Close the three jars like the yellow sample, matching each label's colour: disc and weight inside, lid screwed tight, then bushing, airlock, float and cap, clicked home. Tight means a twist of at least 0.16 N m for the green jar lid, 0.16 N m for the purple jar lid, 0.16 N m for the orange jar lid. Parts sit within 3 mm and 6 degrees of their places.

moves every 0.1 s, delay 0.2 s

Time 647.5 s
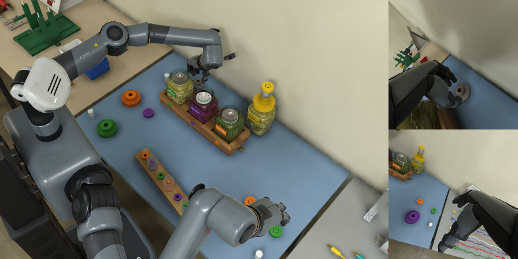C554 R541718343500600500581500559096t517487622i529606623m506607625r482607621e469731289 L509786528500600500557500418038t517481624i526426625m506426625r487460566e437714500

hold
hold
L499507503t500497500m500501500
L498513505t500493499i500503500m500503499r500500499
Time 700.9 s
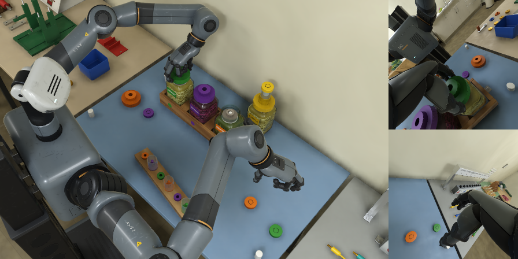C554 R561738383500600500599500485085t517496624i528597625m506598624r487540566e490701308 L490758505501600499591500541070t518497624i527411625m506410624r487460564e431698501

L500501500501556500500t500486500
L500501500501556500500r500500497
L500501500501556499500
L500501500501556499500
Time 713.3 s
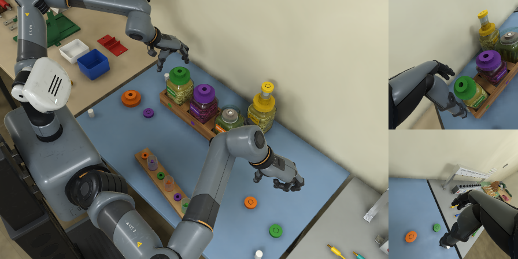C554 R561738383499600500599501485085t517496624i528597625m506598624r487540566e490701308 L481746505500600500415500447088t517505624i528401625m506401625r487460567e375686512

L453524501500482501500
L458533500500482501500
L463541500500482501500
L468545501500482501500
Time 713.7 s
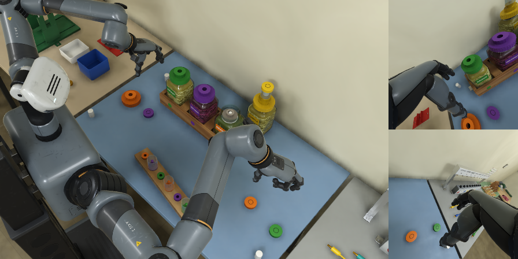C554 R560738383500600500599500486085t517496624i528597625m506598624r487540566e490701308 L460752505501600500433501426088t517505624i528401625m506401625r487460567e358690510

L473547501499482501500
L477547500500481500500
L481547500500481500500e523496508
L485542500500482500500
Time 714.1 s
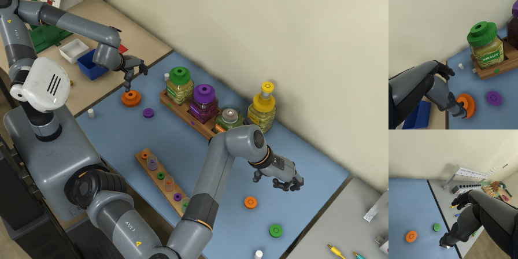C554 R560738383500600500599500485085t517496624i528597625m506598624r487540566e490701308 L446772506500600500456500410088t517505624i528401625m506401625r487460567e353696510

L490531500500482500500
L494520500500485500500
hold
L499501499
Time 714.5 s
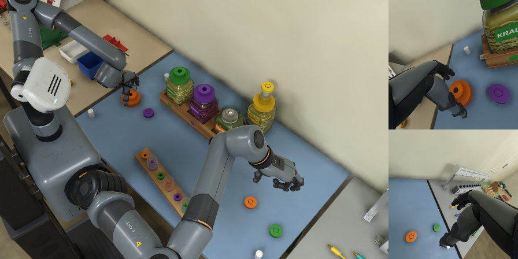C554 R561738383500600500599500485085t517496624i528597625m506598624r487540566e490701308 L440788506501600500484500401088t517505624i528401625m506401625r487460567e368694515

hold
L500500500
L501503502
L501510504t500495501i500503501m500502500r500500499
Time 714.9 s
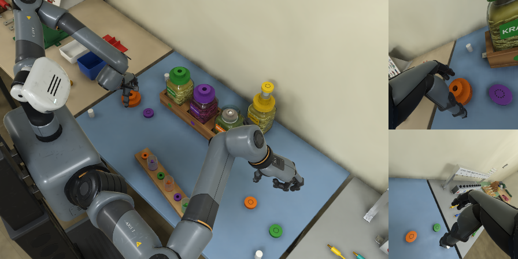C554 R560738383500600500599500485085t517496624i528597625m506598624r487540566e490701308 L440789505501600500485501401088t517505624i528401625m506401625r487460567e368694515

L500514505t500496500i500504500m500504500r500500501
L500514504i500504500m500505500r500500501
L500511502t500499499m500505500
L500506500t500498500i500503500m500505500
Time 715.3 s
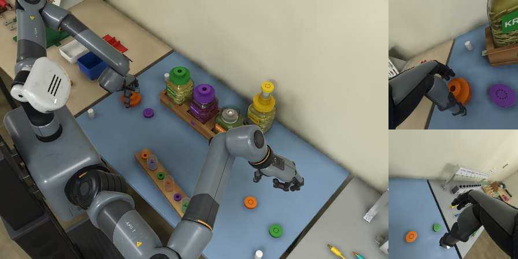C554 R560738383500600500599500485085t517496624i528597625m506598624r487540566e490701308 L440793507501600500485500401081t517501624i528404625m506404625r487460567e370695516

L500502500500499500500t500497500i500504500m500505500r500500499
Lt500496500m500505500
Li500504500m500505500
Lt500502500i500504500m500499500
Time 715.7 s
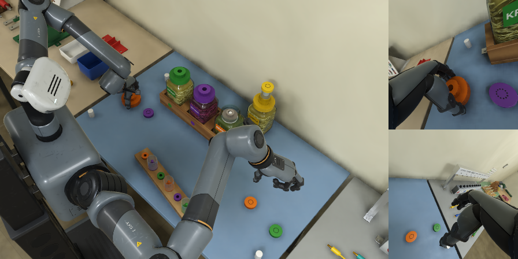C554 R560738383500600500599500485085t517496624i528597625m506598624r487540566e490701308 L440796507500600500486500401074t517499624i528408625m506409625r487460567e373696517

Lm500499500
Lt500498500i500499500m500501500
Lt500492501i500501500m500504500r500500499
Lt500487500i500504500m500506499r500500497
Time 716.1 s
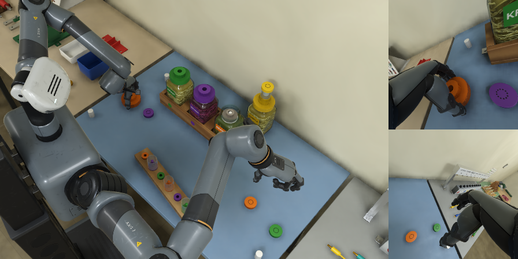C554 R560738383500600500599500485085t517496624i528597625m506598624r487540566e490701308 L440796507500600500486500401074t517501624i527411625m506410625r487460566e373696517

Lt500486500i500506500m500507499
L500499500i500506500r500500497
L500494500t501487500i500507500m500508499r500500497
L500486500r500500497
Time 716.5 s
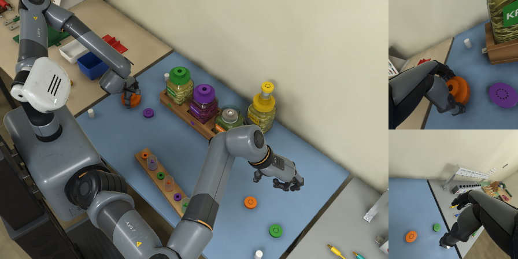C554 R560738383500600500599500485085t517496624i528597625m506598624r487540566e490701308 L440796507500600500486500401070t516498624i527411625m506411625r487460564e373696517

L500478500500499500500r500500497
L501471498
L501473498500499500500r500499497
L501486499
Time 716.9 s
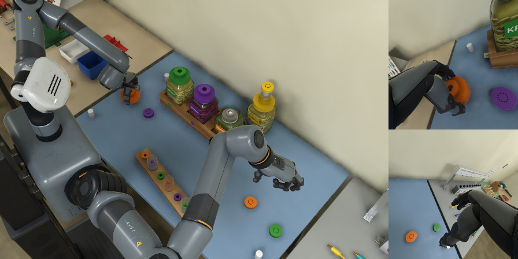C554 R560738383500600500599500485085t517496624i528597625m506598624r487540566e490701308 L440788507501600500487500401070t516498623i527412625m506411624r487460560e369695516

hold
Lr500499499
hold
L502496499500499500500
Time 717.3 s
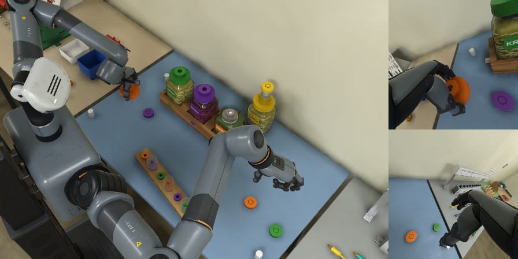C554 R560738383500600500599500485085t517496624i528597625m506598624r487540566e490701308 L441783507501600500487500401070t516498623i527412625m506411624r487459557e365694514

L507489496500498500500
L515481492500497500500e519487499
L524472488500497501500e527482498
L530465484500497501500e531481496
